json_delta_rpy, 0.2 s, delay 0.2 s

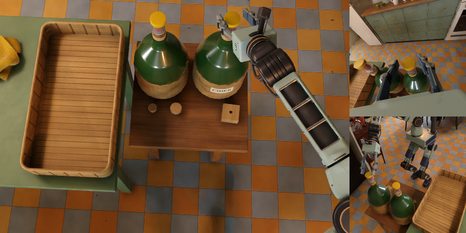R 780 235 441, 70 41 -58, 51 -86 0, 62. Camera 169 233 1432, 28 8 -96, 27 -96 0

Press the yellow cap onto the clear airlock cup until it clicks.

{"arm": {"position": {"x": -8.3, "y": -4.6, "z": 12.7}, "rotation": {"roll": -0.5, "pitch": -0.1, "yaw": 0.0}}}
